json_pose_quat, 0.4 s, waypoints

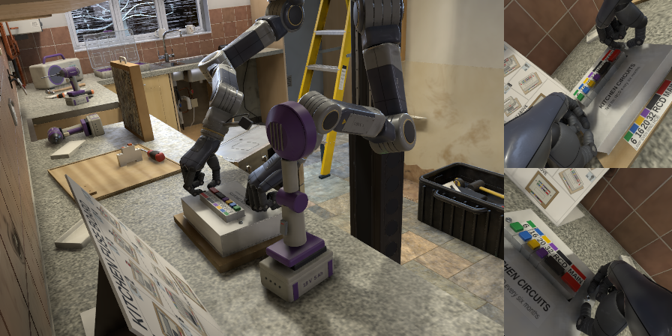R 567 128 978, 0 0 -100, 97 23 0, 7, tips 18 31 106, 18 63 108, 6 43 74, -10 41 66, -21 40 60. L 497 322 982, 0 0 -100, -94 33 0, 0, tips 17 -37 106, 19 -56 108, 6 -43 75, -10 -40 66, -21 -39 59. Base. Camera 868 1016 1402, -41 -83 -37, -87 48 -10
{"right": {"position": [0.567, 0.128, 0.978], "rotation": [0.001, -0.622, -0.783, 0.002], "gripper": 0.007, "thumb": [0.018, 0.031, 0.106], "index": [0.018, 0.063, 0.108], "middle": [0.006, 0.043, 0.074], "ring": [-0.010, 0.041, 0.066], "little": [-0.021, 0.040, 0.060]}, "left": {"position": [0.497, 0.322, 0.982], "rotation": [0.003, 0.579, -0.815, 0.000], "gripper": 0.000, "thumb": [0.017, -0.037, 0.106], "index": [0.019, -0.056, 0.108], "middle": [0.006, -0.043, 0.075], "ring": [-0.010, -0.040, 0.066], "little": [-0.021, -0.039, 0.059]}, "base": [0.000, 0.000, 0.000]}

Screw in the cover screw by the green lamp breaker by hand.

{"right": {"position": [0.570, 0.128, 0.971], "rotation": [0.000, -0.623, -0.783, 0.001]}, "left": {"position": [0.497, 0.322, 0.973], "rotation": [0.004, 0.579, -0.815, 0.000], "thumb": [0.017, -0.037, 0.105]}}
